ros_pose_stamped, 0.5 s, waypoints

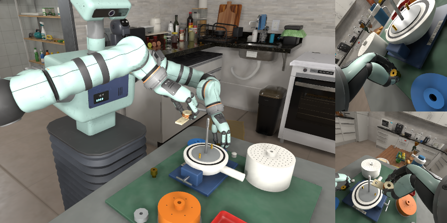R 506 -50 233, -1 47 -89, 100 1 0, 17, tips 13 23 104, 21 51 105, 5 53 105. L 502 161 33, 0 0 -100, -94 34 0, 13, tips 13 -25 104, 20 -52 105, 5 -50 105. Base. Camera 848 -534 491, -59 70 -40, 76 65 0
right_pose: {position: {x: 0.5064, y: -0.0498, z: 0.2327}, orientation: {x: -0.685, y: -0.688, z: -0.167, w: 0.171}}
right_gripper: {position: 0.0168}
right_thumb: {thumb_x: 0.0128, thumb_y: 0.0226, thumb_z: 0.1042}
right_index: {index_x: 0.0207, index_y: 0.0508, index_z: 0.1052}
right_middle: {middle_x: 0.0048, middle_y: 0.0533, middle_z: 0.1048}
left_pose: {position: {x: 0.5019, y: 0.1607, z: 0.0334}, orientation: {x: -0.573, y: 0.820, z: 0.001, w: 0.001}}
left_gripper: {position: 0.0134}
left_thumb: {thumb_x: 0.0130, thumb_y: -0.0252, thumb_z: 0.1043}
left_index: {index_x: 0.0203, index_y: -0.0523, index_z: 0.1054}
left_middle: {middle_x: 0.0048, middle_y: -0.0500, middle_z: 0.1051}
base: {forward: 0.0000, left: 0.0000, turn_left: 0.000}

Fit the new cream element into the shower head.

right_pose: {position: {x: 0.5285, y: 0.0241, z: 0.2200}, orientation: {x: -0.684, y: -0.688, z: -0.172, w: 0.170}}
right_gripper: {position: 0.0023}
right_thumb: {thumb_x: 0.0140, thumb_y: 0.0346, thumb_z: 0.1012}
right_index: {index_x: 0.0194, index_y: 0.0443, index_z: 0.1032}
right_middle: {middle_x: 0.0046, middle_y: 0.0477, middle_z: 0.1028}
left_pose: {position: {x: 0.5020, y: 0.1615, z: 0.0328}, orientation: {x: -0.573, y: 0.820, z: 0.001, w: 0.000}}
left_gripper: {position: 0.0005}
left_thumb: {thumb_x: 0.0141, thumb_y: -0.0372, thumb_z: 0.1013}
left_index: {index_x: 0.0189, index_y: -0.0442, index_z: 0.1029}
left_middle: {middle_x: 0.0058, middle_y: -0.0470, middle_z: 0.1041}
base: {forward: 0.0000, left: -0.0001, turn_left: 0.000}
